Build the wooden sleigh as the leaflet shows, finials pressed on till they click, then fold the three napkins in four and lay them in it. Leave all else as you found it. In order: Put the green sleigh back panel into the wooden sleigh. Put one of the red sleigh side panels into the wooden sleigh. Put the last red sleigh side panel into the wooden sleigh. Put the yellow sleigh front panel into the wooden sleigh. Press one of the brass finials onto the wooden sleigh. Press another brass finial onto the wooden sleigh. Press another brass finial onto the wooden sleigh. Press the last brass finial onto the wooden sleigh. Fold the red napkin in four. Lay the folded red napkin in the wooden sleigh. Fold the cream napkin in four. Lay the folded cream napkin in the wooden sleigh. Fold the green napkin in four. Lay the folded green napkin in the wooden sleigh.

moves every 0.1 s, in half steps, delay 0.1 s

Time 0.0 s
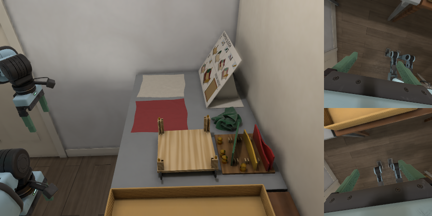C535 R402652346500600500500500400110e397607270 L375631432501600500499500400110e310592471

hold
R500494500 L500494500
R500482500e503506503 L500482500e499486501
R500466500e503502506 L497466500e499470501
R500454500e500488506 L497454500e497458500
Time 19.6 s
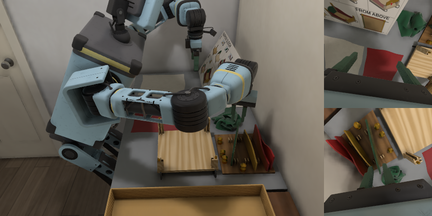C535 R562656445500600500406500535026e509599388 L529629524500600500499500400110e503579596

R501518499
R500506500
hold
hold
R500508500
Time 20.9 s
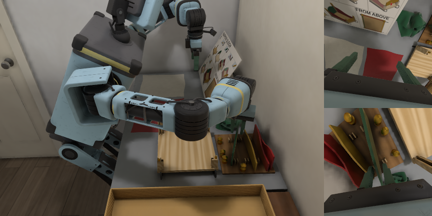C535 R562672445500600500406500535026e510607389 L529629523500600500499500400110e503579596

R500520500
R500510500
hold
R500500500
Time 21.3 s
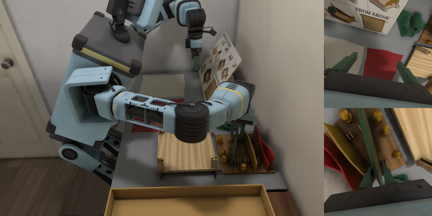C535 R562675445500600500406500535026e510609389 L529629523500600500499500400110e503579596

R500500500500500500474
hold
hold
hold
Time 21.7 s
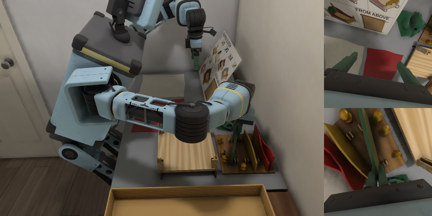C535 R562675445500600500406500535006e510609389 L529629523500600500499500400110e503579596

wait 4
R500490500
R500476500
R500458500
R500446500
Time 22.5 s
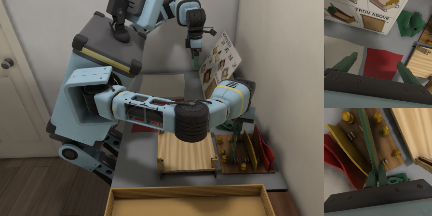C535 R562670445500600500406500535006e510607388 L529629523500600500499500400110e503579596

R500438500
R499434501499502501500e499462504
R494436503499506501500
R489436506500510500500
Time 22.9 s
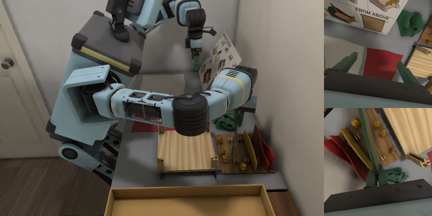C535 R562656445500600500407500537006e509599389 L529628523500600500499500400110e503577596

R475444509500518500500
R469442512499524499500
R463448515499528501500
R461454518499530501500
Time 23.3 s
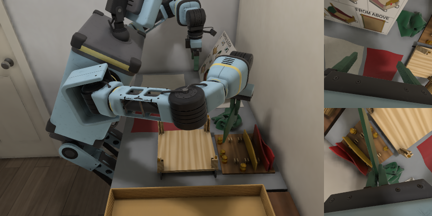C535 R557646447500600500413501549006e508595387 L528629523500600500499500400110e503578596

R458468518500532500500
R456484516500534500500
R454494516500536500500e491482494
R454498519499536501500
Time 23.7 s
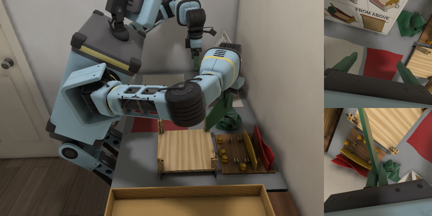C535 R546640451500600499430501572006e506590385 L529629523500600500499500400110e503578596

R455498518500534500500
R456498519500534500500
R455500518500536500500
R455500518500536500500
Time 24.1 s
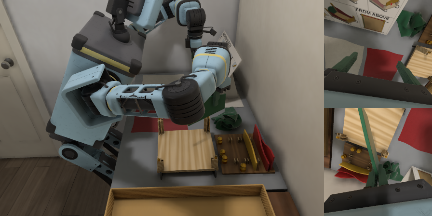C535 R536640455500600499451501587006e505588385 L529629523500600500499500400110e503579596

R455500518500536500500
R455500520500534500500
R455500520500534500500
R455502518500534500500
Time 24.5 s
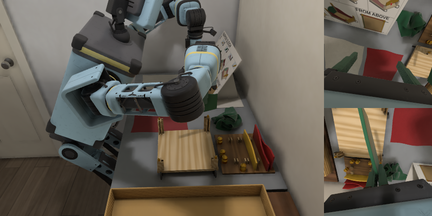C535 R527640459501600499476501597006e504586385 L529629523500600500499500400110e503579596

R456508516501534501500
R459514516501532501500e500490506
R466518512499524501500
R479518507500516500500
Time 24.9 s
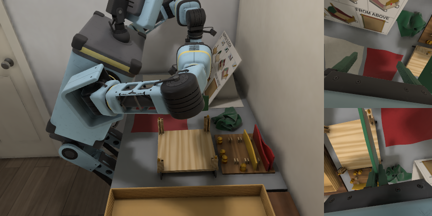C535 R518643462500600499498501600006e505584386 L528629523500600500499500400110e503579596

R489512503
hold
hold
hold
R503506497
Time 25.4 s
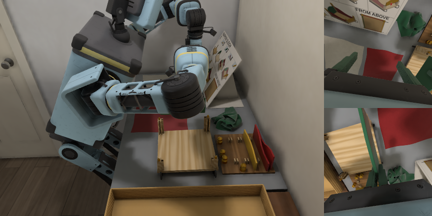C535 R517644463500600500501500600006e505584386 L528629523500600500499500400110e503579596

R504512493
R504514493
R503512494
R501508496
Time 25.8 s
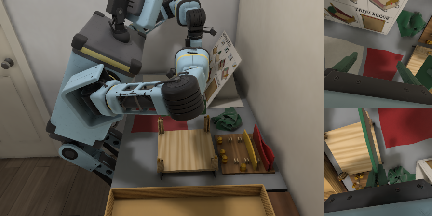C535 R517647461500600500501500600006e505586385 L529629523500600500499500400110e503579596

hold
hold
hold
R501502501500498500500
R500506500
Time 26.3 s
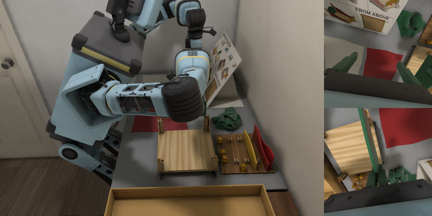C535 R518648461500600500500500600006e505587385 L528629523500600500499500400110e503579596

R500508500
R500510500
R500512500
R500512500
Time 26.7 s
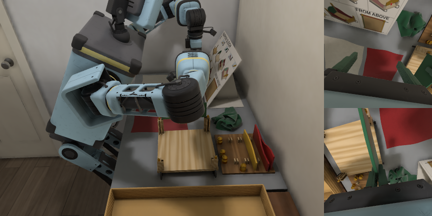C535 R518650461500600500500500600006e505588385 L529629524500600500499500400110e503579596

R500510500
R500510500
R500512500
R500512500
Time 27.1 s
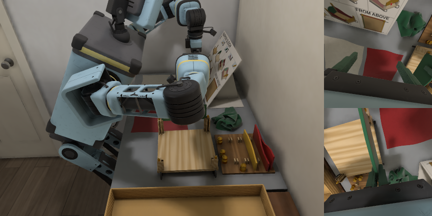C535 R518652461500600500500500600006e505589385 L528629523500600500499500400110e503579596

R500510500
R500510500
R500512500
R500512500
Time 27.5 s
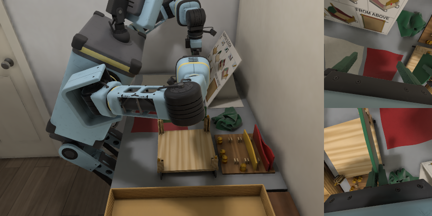C535 R518655461500600500500500600006e506590385 L529629524500600500499500400110e503579596

R499510499
R499510499
R500512500
R500512500499498501500
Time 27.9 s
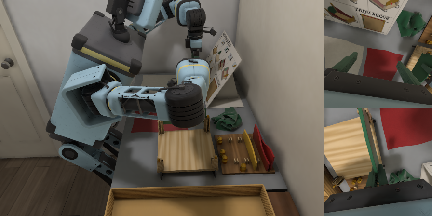C535 R518657461500600500500500600006e506592385 L528629523500600500499500400110e503579596

R500512500
R500510500
R500510500
R500510500
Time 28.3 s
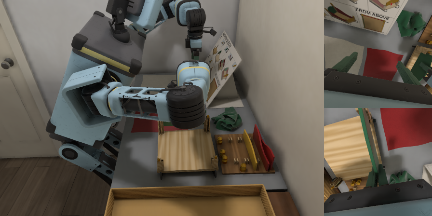C535 R518660461500600499500501600006e507593386 L529629524500600500499500400110e503579596

R500512500
R500512500e501498504
R499512499
R499510499
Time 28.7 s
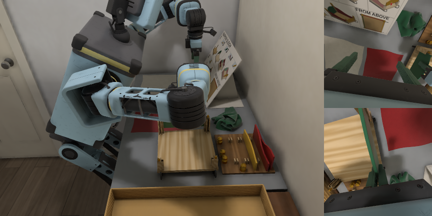C535 R517662461499600499500501600006e507593386 L529629524500600500499500400110e503579596

R501510499
R501512499
R500512500
R500512500
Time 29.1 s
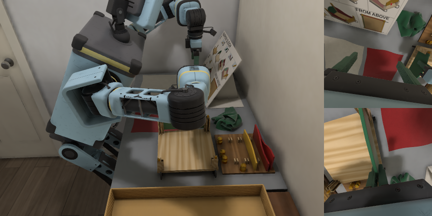C535 R518665461499600500500500600006e507595386 L529629524500600500499500400110e503579596

R500510500
R499510499
R499510499
R500512500
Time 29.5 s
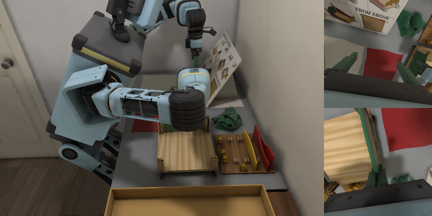C535 R517667461499600500500500600006e507596386 L529629524500600500499500400110e503579596

R501512499
R500510500
R500506500
R500500500
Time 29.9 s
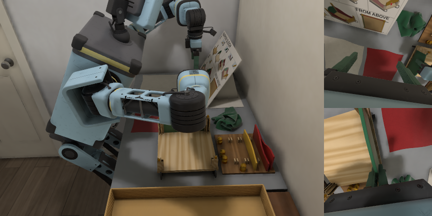C535 R518668461500600499500501600006e508597386 L528629524500600500499500400110e503579596

hold
hold
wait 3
R499500499500500500518
hold
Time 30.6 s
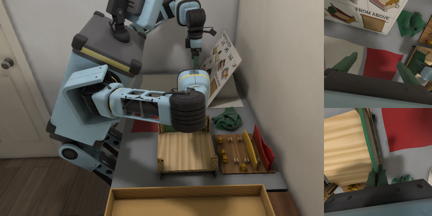C535 R518668461500600499500501600007e508597386 L529629524500600500499500400110e503579596

hold
hold
R500492500
R500476500
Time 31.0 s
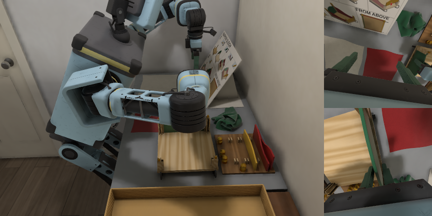C535 R517668461500600499500501600024e508597386 L529629524500600500499500400110e503579596

R500454500
R500434500500502500500
R508428500501496499500
R523440494500484500500
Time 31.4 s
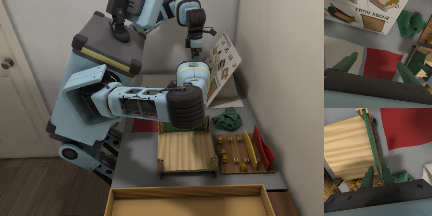C535 R518655461501600500499500600024e506591385 L528629524500600500499500400110e503579596

R535462490500474500500
R544484487500468500500
R548496485500464500500e500502500
R551500485500462500500
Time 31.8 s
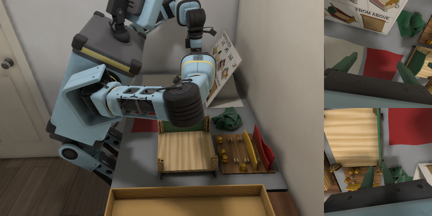C535 R527650458500600500476500597024e505590384 L529629523500600500499500400110e503579596

R549500487500462500500
R548502485500462500500
R548500485500464500500
R548500485500464500500
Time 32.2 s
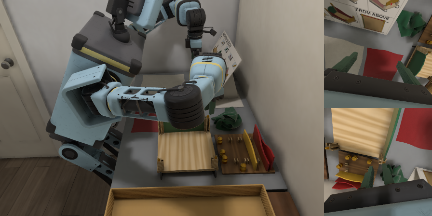C535 R537650455500600500451500587024e506592384 L529629523500600500499500400110e503579596

R549500487500462500500
R549500487500462500500
R548500485500462500500
R548500485499464499500
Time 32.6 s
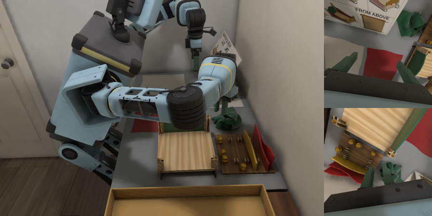C535 R548650452499600500428500570024e507594386 L529629524500600500499500400110e503579596

R548500485500464497500
R548500485501462499500
R548500485500462500500
R549500487500462500500e512498522
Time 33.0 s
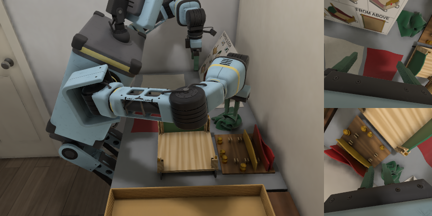C535 R558650449500600500412500548024e509596389 L528629523500600500499500400110e503579596

R549500487500464500500
R549500487500464500500
R555506484500464500500
R566516484500464500500
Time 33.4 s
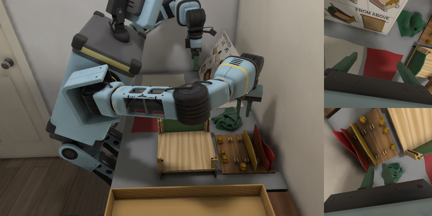C535 R569650446500600500403500522024e512597394 L528629523500600500499500400110e503579596

R571530485500468500500
R565544488500474497500
R548548491500484497500
R523544494
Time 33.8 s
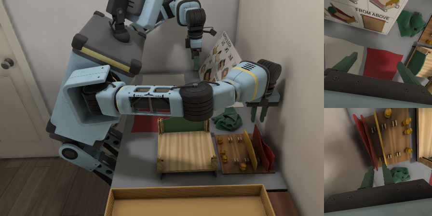C535 R582658443500600500400500503024e516602404 L529629524500600500499500400110e503579596

R507530498
R503518500499500501500
hold
hold
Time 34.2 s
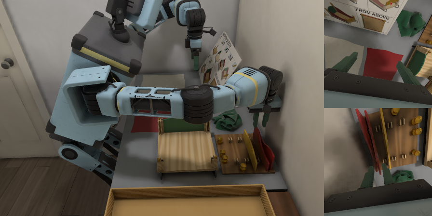C535 R583662443502600500400502503024e516604404 L528629523500600500499500400110e503579596

hold
R497508500499500499503
R494512500499500496505
R492512500500500494500
R492508500500500492500
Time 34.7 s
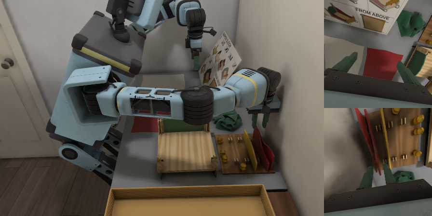C535 R583664443504600500400504502029e515605401 L529629524500600500499500400110e503579596

R493506499
hold
hold
hold
R500504500
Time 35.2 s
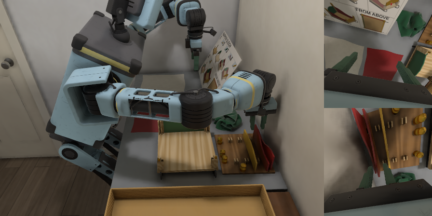C535 R582665443507600500400507502029e514605399 L529629524500600500499500400110e503579596

R500506500
R500510500
R501510501
R501510501
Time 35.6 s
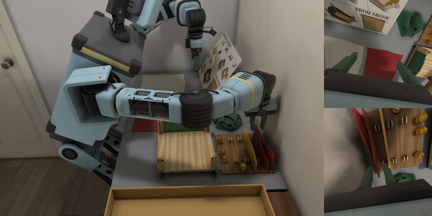C535 R582666443507600500400507502029e515606399 L529629524500600500499500400110e503579596

R501510499
R501510499
R500510500
R501510501
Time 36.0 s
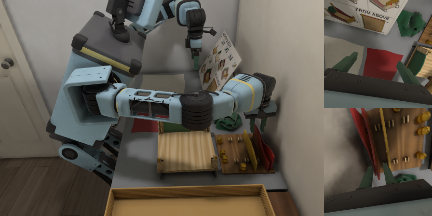C535 R582668443507600500400507502029e515607399 L529629523500600500499500400110e503579596

R500512500
R500512500
R500510500
R501508501
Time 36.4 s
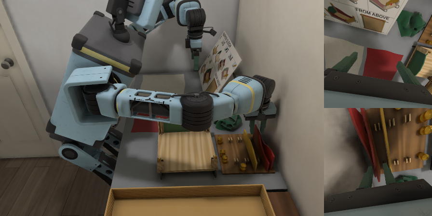C535 R582671443507600500400507502029e515608399 L529629523500600500499500400110e503579596

R501510501
R500510500
R501510499
R501510499
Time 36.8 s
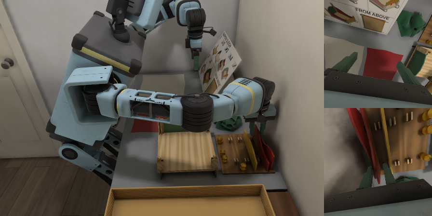C535 R582673443507600500400507502029e515609400 L529629524500600500499500400110e503579596

R500510500
hold
hold
hold
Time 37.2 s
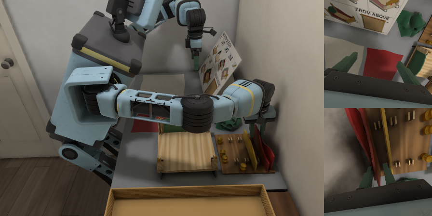C535 R582674443507600500400507502029e515610400 L529629523500600500499500400110e503579596

R500500500500500500490
hold
hold
hold
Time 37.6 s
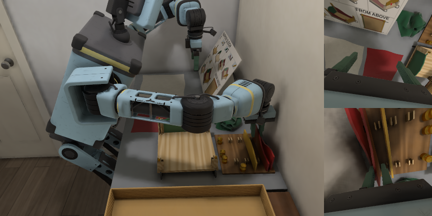C535 R582674443507600500400507502019e515610400 L529629523500600500499500400110e503579596

R500500500500500500491
hold
hold
hold
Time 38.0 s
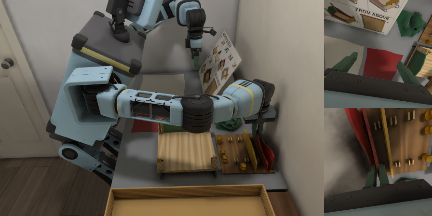C535 R582674443507600500400507502009e515610400 L529629524500600500499500400110e503579596

R500500500500500500491
hold
hold
hold
hold
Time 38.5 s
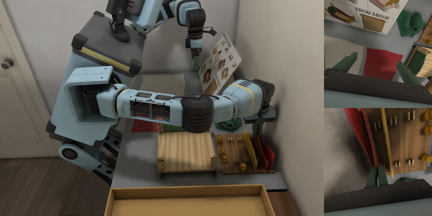C535 R582674443507600500400507502005e515610400 L529629523500600500499500400110e503579596

hold
R500490500
R500476500
R497458500
R496448501
R496440501
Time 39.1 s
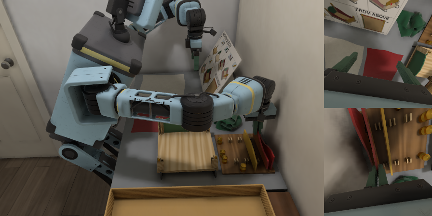C535 R582668443507600500400507502005e514606399 L529629523500600500499500400110e503579596

R494438500
R492436500
R484440502500500503500e494464494
R472446506500500506500
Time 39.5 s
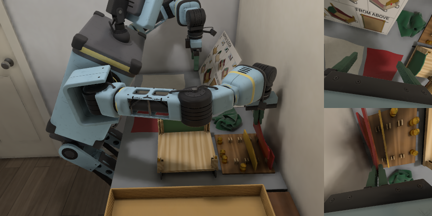C535 R580655443507600500400507502005e514599398 L529629523500600500499500400110e503579596

R461450509500500508500
R453456508500498508500
R451462508500498508500
R445474508
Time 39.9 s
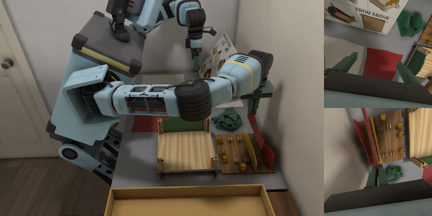C535 R572645445502600500400502502005e511594394 L529629524500600500499500400110e503579596

R439486508
R436494505
R436496505
R436498505
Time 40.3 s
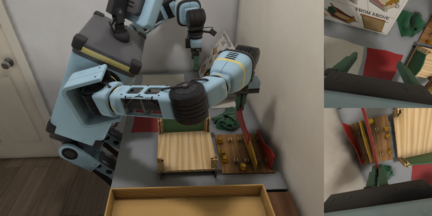C535 R559642446501600500400501501005e507593387 L528629523500600500499500400110e503579596

R436498505e481490473
R436498505
R438498507
R442508505500498500500
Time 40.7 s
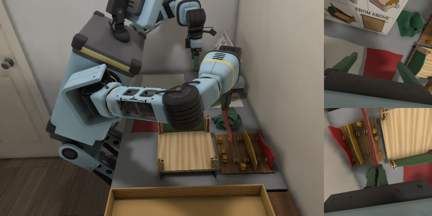C535 R545641447501600500400501501005e503591381 L528629524500600500499500400110e503579596

R449518504
R463520503
R476518502500500503500
R489510500
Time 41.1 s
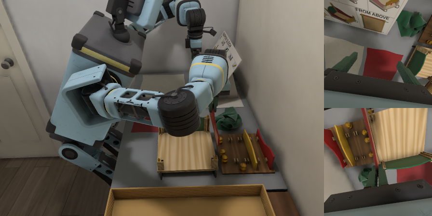C535 R535645448501600500400501501005e501593378 L528629523500600500499500400110e503579596

hold
hold
hold
R501504501
R503508503500498500500
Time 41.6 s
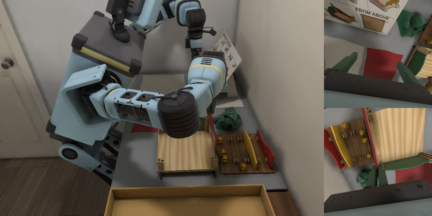C535 R534646448500600500400500501005e501593378 L528629524500600500499500400110e503579596

R503510503
R501510501
R500510500
R500512500
